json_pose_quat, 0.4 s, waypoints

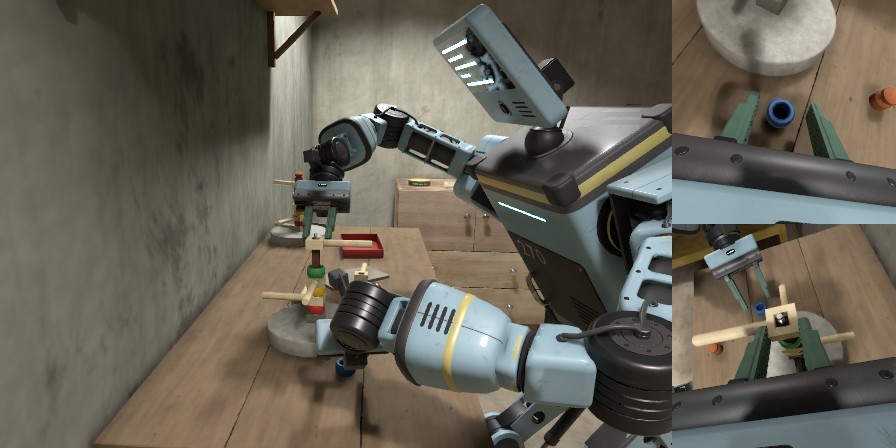R 573 -50 980, 23 73 -65, 95 -30 0, 32. L 549 125 823, -5 -76 -65, -100 6 1, 53. Base. Camera 705 884 1225, -17 -96 -23, -98 18 0
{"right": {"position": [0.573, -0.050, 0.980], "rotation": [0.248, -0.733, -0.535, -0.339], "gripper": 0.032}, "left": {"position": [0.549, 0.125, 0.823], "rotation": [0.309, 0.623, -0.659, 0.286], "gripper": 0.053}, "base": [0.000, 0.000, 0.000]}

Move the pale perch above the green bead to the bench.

{"right": {"position": [0.557, -0.083, 1.015], "rotation": [0.248, -0.733, -0.532, -0.344], "gripper": 0.023}, "left": {"position": [0.555, 0.106, 0.887], "rotation": [0.307, 0.623, -0.659, 0.288]}}
